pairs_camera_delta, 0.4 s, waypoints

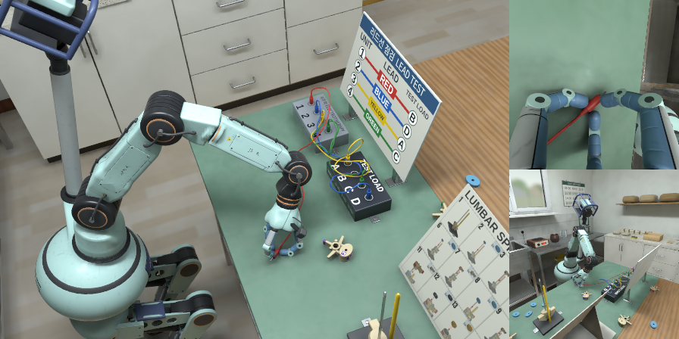R 54 226 1560, -19 91 37, -98 -20 -3, 21, tips 0 -18 132, 16 9 133, -15 10 132. Base. Camera 1322, -10 -66 -74

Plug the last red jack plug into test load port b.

position x=-1 y=+6 z=+2 rotation rx=-0.1 ry=-0.7 rz=-0.5 grip=-10 thumb thumb_x=+0 thumb_y=+5 thumb_z=+1 index index_x=-3 index_y=-1 index_z=+0 middle middle_x=+5 middle_y=-4 middle_z=+1 | base forward=+0 left=+0 turn_left=+0.0
